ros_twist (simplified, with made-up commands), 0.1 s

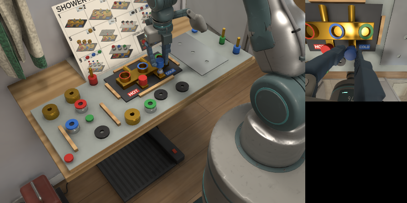R 516 -29 100, -1 -1 -100, -24 -97 1, 30. Camera -152 469 773, 57 -38 -73, -58 -81 -4

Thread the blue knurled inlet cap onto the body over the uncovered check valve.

twist: {linear: {x: -0.014, y: 0.004, z: -0.061}, angular: {x: 0.00, y: 0.00, z: 0.00}}
gripper: {position: 0.020}
